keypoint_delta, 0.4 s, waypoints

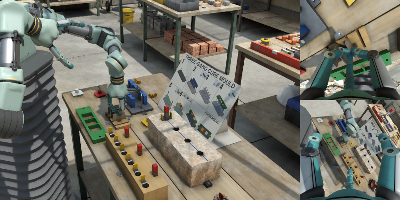R -279 364 1041, 38 58 72, 89 -2 -46, 142, tips 0 -82 147, 71 41 147, -71 41 147. L -140 772 1276, 0 100 -1, 45 0 -89, 1, tips 0 12 146, 6 -4 145, -5 -4 145. Base. Camera 831, 0 49 87, 100 0 0

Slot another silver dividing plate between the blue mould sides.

R500500500 L492442520539495461503501533t500468477i466520465m534521463 B500500500
